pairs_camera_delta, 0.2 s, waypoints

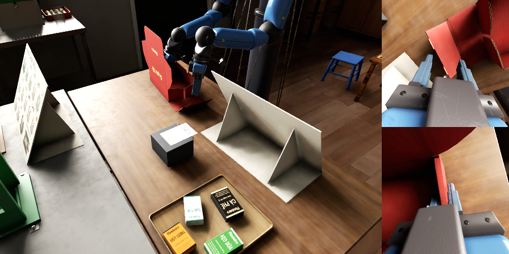R -169 -288 1388, -48 80 35, -47 -58 67, 14. L 24 -160 1100, -14 83 54, 14 -52 84, 53. Base. Camera 676, 0 -78 -63

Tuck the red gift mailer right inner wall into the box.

R: position x=+8 y=-12 z=+19 rotation rx=+0.6 ry=+5.2 rz=+4.8 grip=-6 | L: position x=-30 y=+24 z=-18 rotation rx=-0.6 ry=-6.2 rz=-1.8 | base forward=+0 left=+0 turn_left=+0.0
